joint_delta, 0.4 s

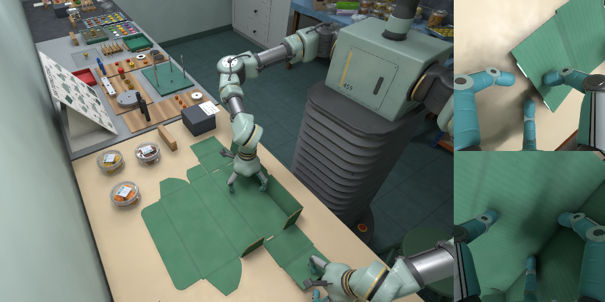R joints 80 22 -96 91 -128 96 45, 501 -79 17, -1 0 -100, -100 7 1, 98, tips 0 -59 146, 46 28 146, -49 32 147. L joints 83 48 -107 71 -82 73 -102, 546 302 7, -3 -41 -91, -6 -91 41, 46, tips 0 31 133, 27 -15 133, -27 -15 133. Torso joints 325. Base. Camera 898 381 805, -39 -58 -72, -81 58 -2

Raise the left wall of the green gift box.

R481501494492492484499485t500502501i500496502m506499501 L522485502561478485588501t500501500i500499500m500500500 B500500500
